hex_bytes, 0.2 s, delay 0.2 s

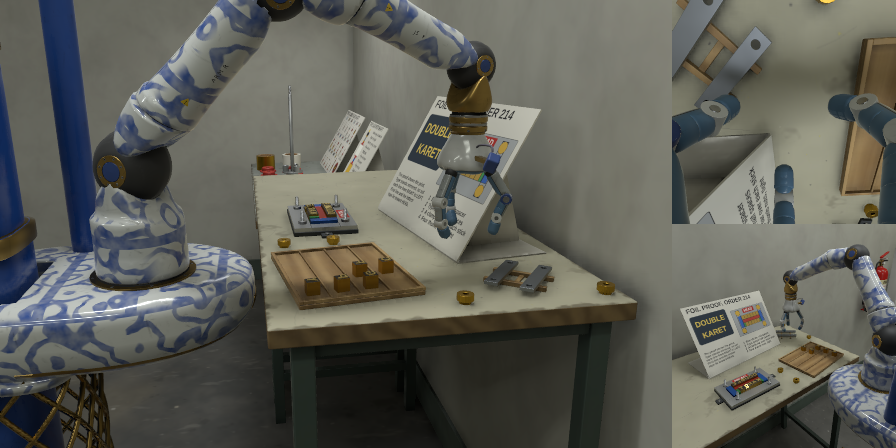R 204 268 967, -1 100 -1, -95 -1 30, 77, tips 0 -47 147, 41 23 147, -40 23 147. Base. Camera 359, 0 26 96, 100 2 0

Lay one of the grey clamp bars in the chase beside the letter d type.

7A55EB8987F57F690173A800800800800800800800800800800800800
